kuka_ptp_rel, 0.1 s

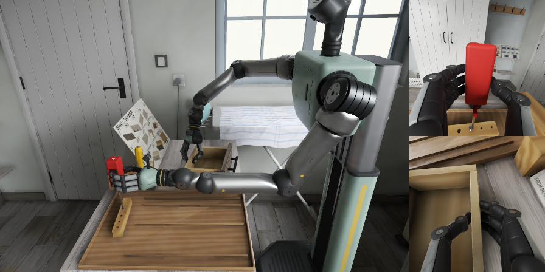R joints 81 47 -107 90 -34 19 148, 578 -130 58, 9 64 -77, 98 -19 -4, 9, tips 0 -15 144, 23 12 146, 0 11 146, -23 11 146. L joints 20 -6 6 80 -8 -10 85, 812 199 190, 100 -8 2, -8 -100 1, 35, tips 0 28 145, 23 -25 146, 0 -25 146, -23 -25 145. Torso joints 756. Base. Camera 483 1022 725, 2 -91 -42, -100 -2 -2

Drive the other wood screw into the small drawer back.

R: GRIP(0.0)
L: PTP_REL {A1 0.00, A2 0.00, A3 0.04, A4 0.53, A5 -0.05, A6 -0.52, A7 0.07}
L: GRIP(20.8)
